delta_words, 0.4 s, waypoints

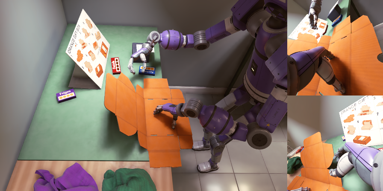R 22 840 878, 12 48 -87, -99 6 -10, 35, tips 15 23 124, 21 73 125, 4 72 125, -13 72 122. L 174 959 641, -21 97 -15, 63 1 -78, 96, tips 15 13 123, 21 -106 124, 5 -108 125, -13 -107 122. Base. Camera 1773, 5 77 64, 100 -6 0

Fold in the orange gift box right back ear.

R right 10 down 50 away 10 tipaway 14 cw 4 tipright 1 open 1t499499500i500500500m500498499r500497500 L right 2 down 8 near 2 tipright 1 close 8t504492501i500513503m499504500 B500500500
